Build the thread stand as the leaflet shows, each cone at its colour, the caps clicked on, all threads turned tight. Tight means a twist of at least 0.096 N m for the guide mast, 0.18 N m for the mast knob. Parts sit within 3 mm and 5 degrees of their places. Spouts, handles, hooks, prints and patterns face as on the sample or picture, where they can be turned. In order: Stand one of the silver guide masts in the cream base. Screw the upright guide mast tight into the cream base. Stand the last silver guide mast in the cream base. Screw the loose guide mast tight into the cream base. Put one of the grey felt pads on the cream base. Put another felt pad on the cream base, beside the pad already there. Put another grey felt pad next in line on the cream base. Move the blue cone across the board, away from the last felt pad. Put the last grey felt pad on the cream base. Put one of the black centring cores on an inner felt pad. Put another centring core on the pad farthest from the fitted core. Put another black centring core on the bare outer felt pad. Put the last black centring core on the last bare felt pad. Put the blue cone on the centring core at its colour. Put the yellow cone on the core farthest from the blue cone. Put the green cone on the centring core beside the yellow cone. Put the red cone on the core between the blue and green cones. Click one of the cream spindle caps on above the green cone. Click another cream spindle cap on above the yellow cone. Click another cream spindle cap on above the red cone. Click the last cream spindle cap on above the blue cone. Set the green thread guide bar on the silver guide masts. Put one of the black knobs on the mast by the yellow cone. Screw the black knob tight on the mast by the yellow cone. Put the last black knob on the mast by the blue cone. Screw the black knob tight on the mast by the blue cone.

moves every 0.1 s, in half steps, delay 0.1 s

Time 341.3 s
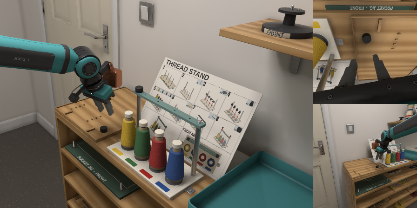C528 R459646500520592534414500551037

R482548505507442496500
R488526502504466499500
R494510500502484499500
hold
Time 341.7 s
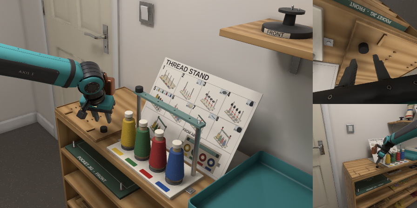C528 R456655501510590542402501520037

hold
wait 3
R500500498
hold
hold
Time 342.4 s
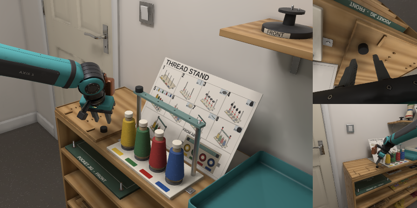C528 R456655500509590543402501519037

hold
R498502498
R498510498
R498520498
R500530498
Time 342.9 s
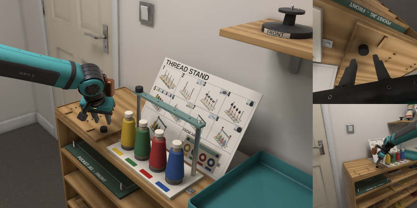C528 R456656500509590543402500519037

R500534498
R498532498
R498524498
R498514498
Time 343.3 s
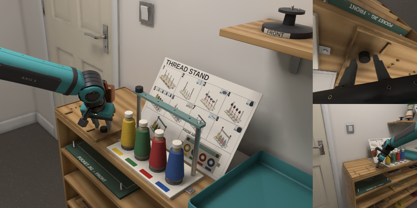C528 R456662500509590543402500519037

hold
R498500498500500502500
hold
hold
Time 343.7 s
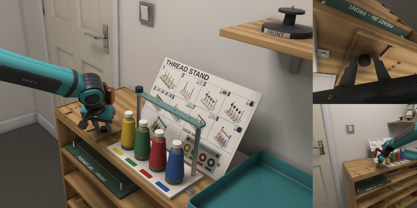C528 R456664500508590543402500519037

hold
R500498500500500500479
hold
hold
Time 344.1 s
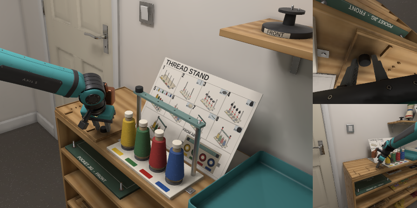C528 R456664500508590543402499519026

hold
R497494496
R499484494
R500468482
R505450462
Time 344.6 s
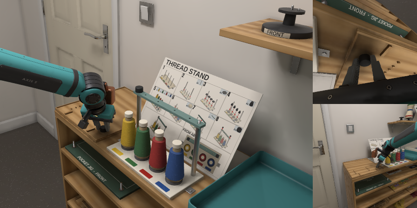C528 R456662500508590543402499519026

R508436437498500498500
R511426412496500499500
R513420391494500501500
R517420378494500501500
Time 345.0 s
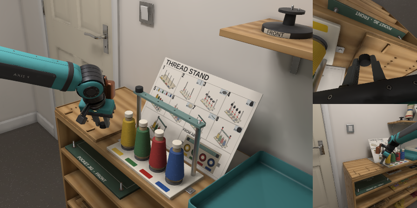C528 R458652489508590542402500519026

R527420377494500501500
R542420384
R566420399494500501500
R590420417
